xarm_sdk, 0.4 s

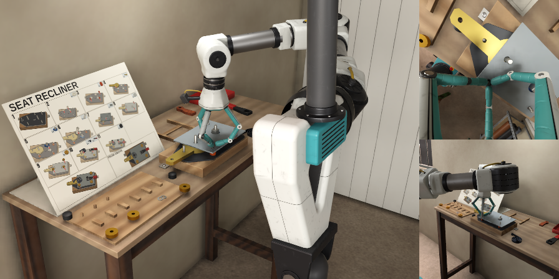R 423 -256 41, 0 0 -100, 17 -98 0, 9, tips 0 -10 168, 9 6 168, -10 6 168. Base. Camera -307 791 708, 52 -73 -44, -81 -58 1
arm.set_servo_cartesian([423.3, -255.6, 41.4, -179.9, 0.2, 9.9])
arm.set_gripper_position(43)
arm.move_thumb(0.0, -10.2, 167.6)
arm.move_index(8.7, 5.7, 168.4)
arm.move_middle(-10.3, 5.6, 167.9)
base.move(0.0, 0.0, 0.0)

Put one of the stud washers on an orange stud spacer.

arm.set_servo_cartesian([422.9, -256.0, 32.8, -179.7, -0.2, 10.0])
arm.set_gripper_position(0)
arm.move_thumb(0.0, -7.2, 166.2)
arm.move_index(4.1, 4.1, 166.3)
arm.move_middle(-6.2, 3.8, 165.6)
base.move(0.0, 0.1, 0.0)
